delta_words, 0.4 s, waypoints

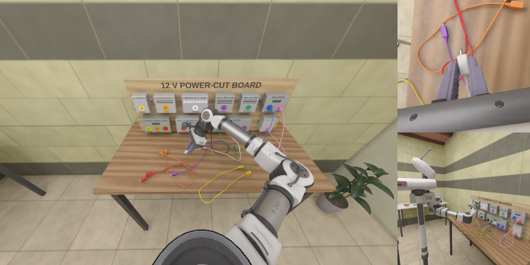R -52 519 464, -46 87 -15, -31 0 95, 16. Base. Camera 1437, 0 65 76, 100 0 0

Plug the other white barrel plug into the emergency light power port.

R right 8 up 39 away 32 cw 26 tipleft 1 close 15 B500500500
